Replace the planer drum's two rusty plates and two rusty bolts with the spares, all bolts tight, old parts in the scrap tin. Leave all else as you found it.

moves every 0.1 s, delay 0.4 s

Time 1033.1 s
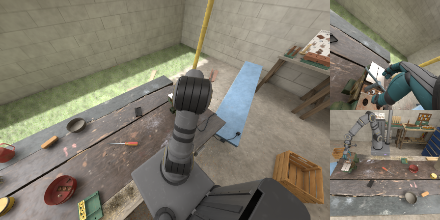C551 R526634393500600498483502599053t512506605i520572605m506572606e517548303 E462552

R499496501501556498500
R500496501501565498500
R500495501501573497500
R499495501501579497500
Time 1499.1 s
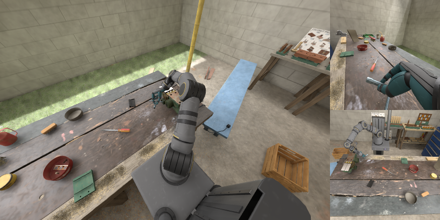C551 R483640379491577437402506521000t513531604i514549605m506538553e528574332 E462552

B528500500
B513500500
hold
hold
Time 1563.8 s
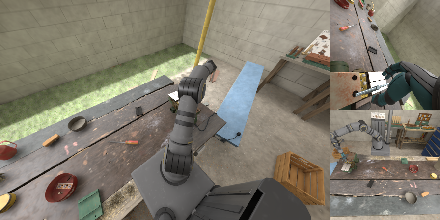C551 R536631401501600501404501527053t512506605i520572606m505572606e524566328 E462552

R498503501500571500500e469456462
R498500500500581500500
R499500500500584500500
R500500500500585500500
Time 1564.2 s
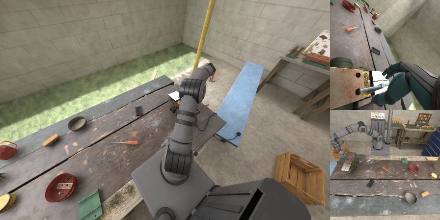C551 R536635401500600500405500531053t512506605i520572606m505572606e525569330 E462552

R500500501501582500500
R500500502501578500500e438501489
R500499504502576499500
R500497505502577498500
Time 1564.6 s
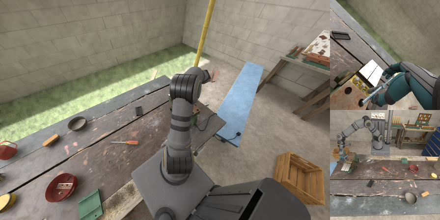C551 R536636401500600499457501590053t512506605i520572606m505572606e516557319 E462552

R500492506503580497500
R500489506503582496500
R499490505502584495500
R499495503500586496500
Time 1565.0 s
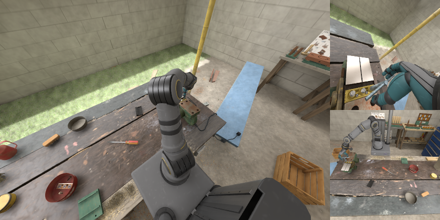C551 R536638401497600496538504593053t512506605i520572606m505572606e500555314 E462552

R500499501499587497500
R501502499499587497500
R502502497498571497500
R502502496498547498500
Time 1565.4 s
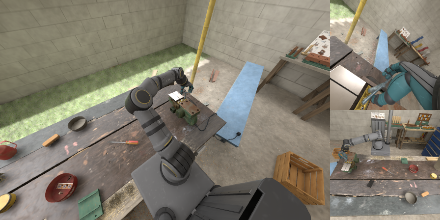C551 R537635403497600500594503534053t512506605i520572606m505572606e475576323 E462552

hold
hold
hold
hold
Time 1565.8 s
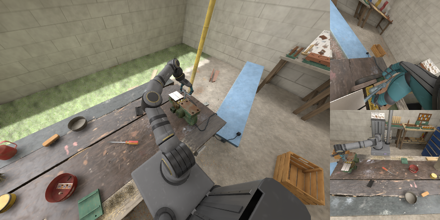C551 R537636403500600502588501452053t512506605i520572606m505572606e484593337 E462552

R500500500499496500500
R499499501500476500500e472496487
R498497502500451500500
R497493501500431500500
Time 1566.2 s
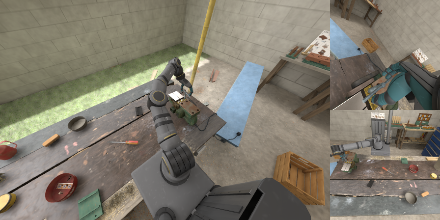C551 R537636402500600501581500441053t512506605i520572606m505572606e490595341 E462552

R497490499500420499500e451457450
R498489498500416498500e472441447
R498490497500414498500e502425448
R499491496500414498500
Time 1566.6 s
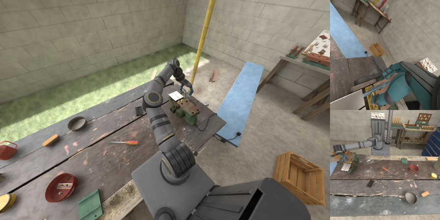C551 R537636403499600501593501464053t512506605i520572606m505572606e485594338 E462552

R499493495500414498500
R498495496501417499500
R498493498502419499500
R498489500504418499500e579477491
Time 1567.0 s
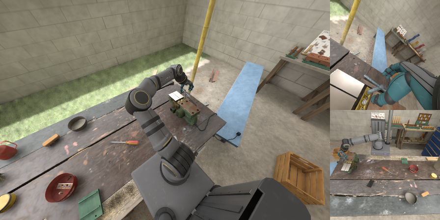C551 R536632403498600500588502548053t512506605i520572606m505572606e474578323 E462552

R499488500505416500500
R500490501505414501500
R501494501503414502500
R502497500502413503500
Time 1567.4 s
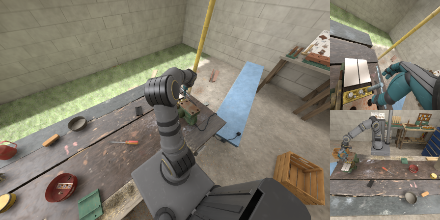C551 R536633401499600496521504598053t512506605i520572606m505572606e498555313 E462552

R503499499501415503500
R504503497500434503500
R503508497500458502500
R502513497
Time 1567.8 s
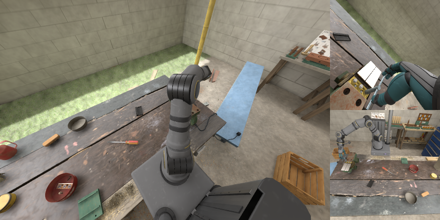C551 R535630401502600499438502578053t512506605i520572606m505572606e514556318 E462552

R500517499500494501500
R499514500500518500500
R498510501500544500500e480472479
R497504501500566500500
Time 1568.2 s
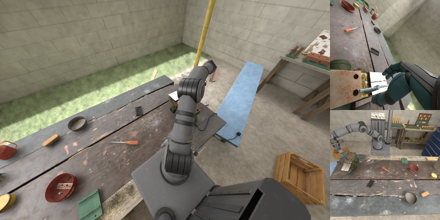C551 R536631401501600501403500523053t512506605i520572606m505572606e524569330 E462552

R498501500500579500500
R499499500500584501500
R500499500500585501500
R500500500500583500500
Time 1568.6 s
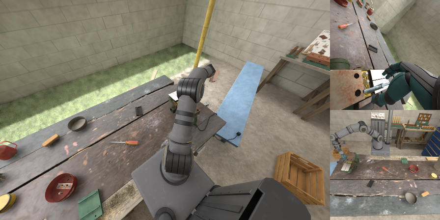C551 R536636401501600500409500542053t512506605i520572606m505572606e523568330 E462552

R500501501501580500500e440497485
R500500503501578499500
R500497505502579498500
R500493506503580497500
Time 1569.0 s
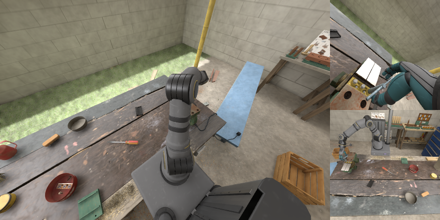C551 R536636401500600498472502596053t512506605i520572606m505572606e513556318 E462552

R500490507503582496500
R499490506502584495500
R499494504501586496500
R500499501499587497500
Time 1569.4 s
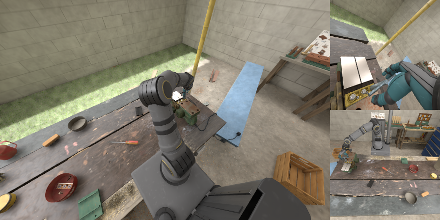C551 R536639401497600496552505585053t512506605i520572606m505572606e493558316 E462552

R501502499499587497500
R502502497498576498500
R502502496498552498500
R501500497498517499500e518510512
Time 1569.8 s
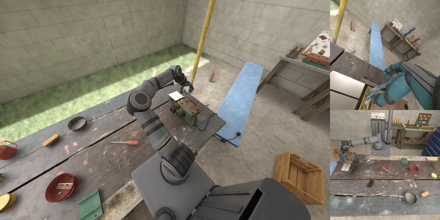C551 R537635403497600501599503516053t512506605i520572606m505572606e473583326 E462552

R499499498498477499500
R498496500499446500500
R497493499499427500500
R497490498499418499500e457452449
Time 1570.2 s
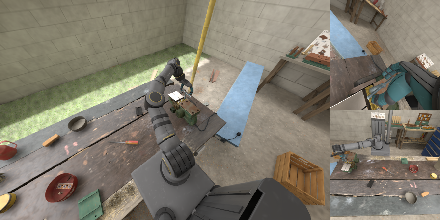C551 R537636403500600502584501446053t512506605i520572606m505572606e487595339 E462552

R498490497500415498500e481436448
R498490497500414498500
R499492496500414498500
R499494496501415498500
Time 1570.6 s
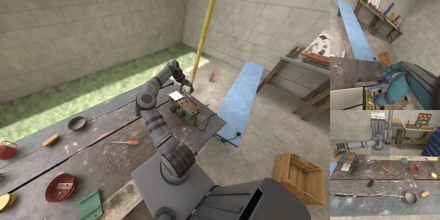C551 R537635403498600501600502492053t512506605i520572606m505572606e478591333 E462552

R499495496502416499500
R498492498503416499500e592459482
R498488500504415499500
R499488501505414500500
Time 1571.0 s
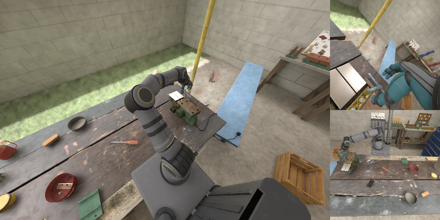C551 R536632402498600498569503573053t512506605i520572606m505572606e478570319 E462552

R500492501504413501500
R502495500503413502500
R503498499502413503500
R503501498500423503500
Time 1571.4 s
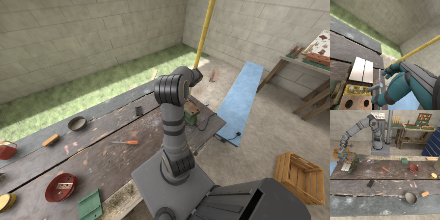C551 R535632401501600496489504599053t512506605i520572606m505572606e505553313 E462552

R503506497500446502500
R502511497499470502500
R501515498
R500516499
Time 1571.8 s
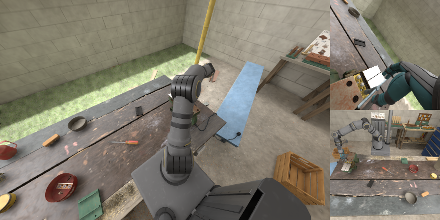C551 R536630401502600500415502553053t512506605i520572606m505572606e517561324 E462552

R500512500
hold
hold
hold
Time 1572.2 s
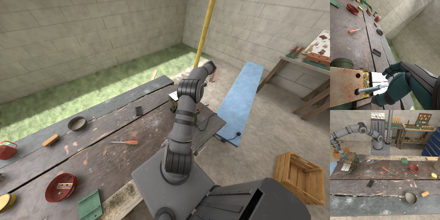C551 R536633401500600500402500520053t512506605i520572606m505572606e524570332 E462552

hold
R499500501500524500500e487482488
R498500501500549500500
R497499501501571500500
R498499501501581500500
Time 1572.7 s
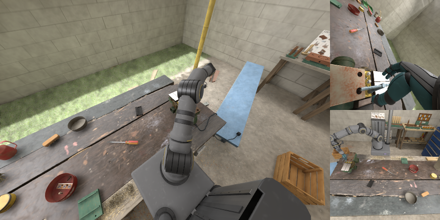C551 R536636401500600500402500520053t512506605i520572606m505572606e524572333 E462552

R499499500500585500500
R499500500500585500500e459472460
R500500500500583500500
R500501501501579500500
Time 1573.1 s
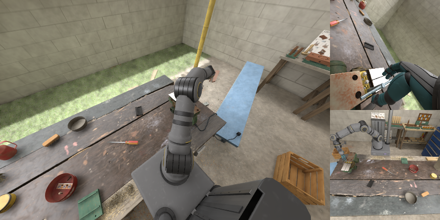C551 R536636401500600500415500553053t512506605i520572606m505572606e519564327 E462552

R501500503502578499500
R501497505502579498500e398557517
R500493506502581497500e399583526
R499490507502583496500
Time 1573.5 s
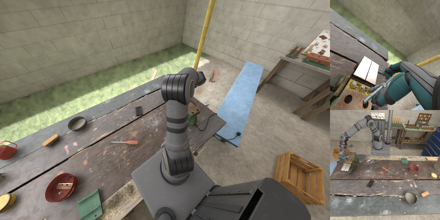C551 R536637401500600498487502599053t512506605i520572606m505572606e508554316 E462552

R498491506502584496500
R499496503501586496500
R500500501499586497500
R502502499498587497500
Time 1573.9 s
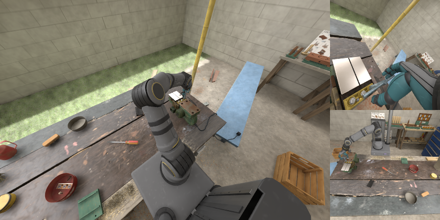C551 R537638401497600497564504577053t512506605i520572606m505572606e483565319 E462552

R502502497498571498500
R502501496497547498500
R500500497498508499500e507506505
R499498499499470500500
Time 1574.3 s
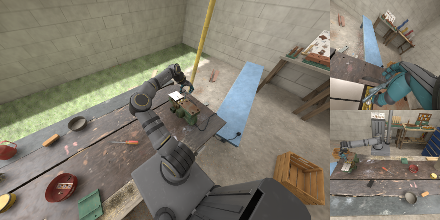C551 R537635403497600502600503500053t512506605i520572606m505572606e475589330 E462552

R497496500499440500500
R497492499500424499500e443467453
R497490498500417498500e459452449
R498489497500415498500e485434449
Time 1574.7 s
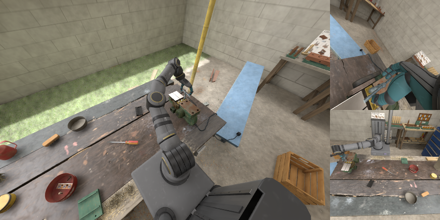C551 R537636402500600501583500445053t512506605i520572606m505572606e489596340 E462552

R499490496500414498500e519415452
R499492495500414498500
R499495495500415498500
R498495496501416498500
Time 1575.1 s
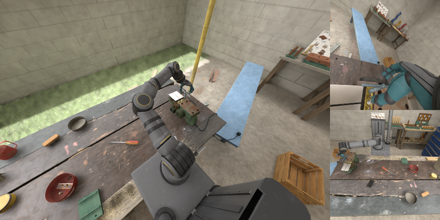C551 R536634403498600501600502508053t512506605i520572606m505572606e474588329 E462552

R498492499503416499500
R498489500504415499500e570489504
R500489501505414500500
R500492501504413501500
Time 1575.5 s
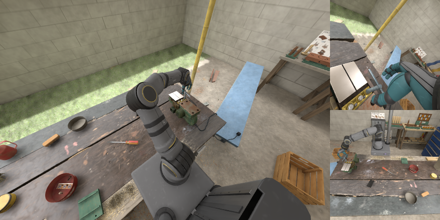C551 R536633402498600498557503582053t512506605i520572606m505572606e485563316 E462552

R502496500503413502500
R503498499501413503500
R503502498500427503500
R503507497499450502500
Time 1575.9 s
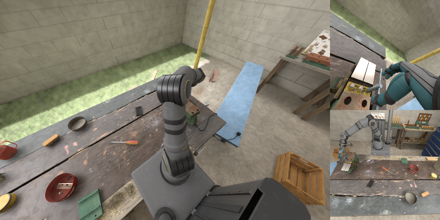C551 R535632401502600497474503596053t512506605i520572606m505572606e508554315 E462552

R502512497499474502500
R501516498
R499515499500510501500
R499511501500536500500e483477484
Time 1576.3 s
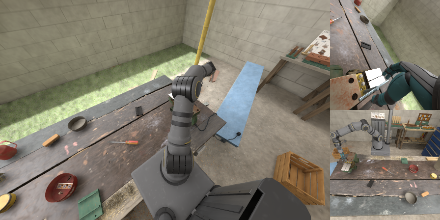C551 R536630401502600501409501541053t512506605i520572606m505572606e520566329 E462552

R498505501500560500500e471461470
R497501501500576500500e464456460
R498500500500583500500
R499500500500585500500
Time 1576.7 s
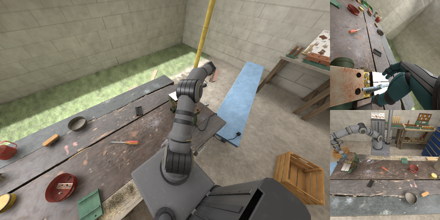C551 R536635401500600500402500521053t512506605i520572606m505572606e523571333 E462552

R500500500500585500500
R500501501501582500500e444494479
R501501502502581500500
R501498504502580499500
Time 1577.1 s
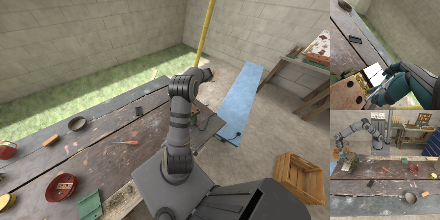C551 R536636402501600500437501578053t512506605i520572606m505572606e514560323 E462552

R500494506503581497500
R499490507503582496500
R498491506502584495500
R499494504501586496500
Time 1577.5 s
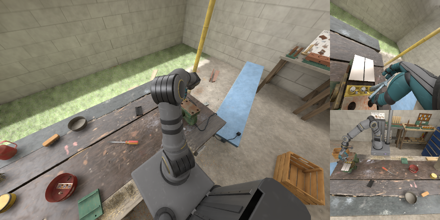C551 R536638401499600497519503598053t512506605i520572606m505572606e499556315 E462552

R501499501500587497500
R502501499499587497500
R503502497498580498500
R502502496497557498500
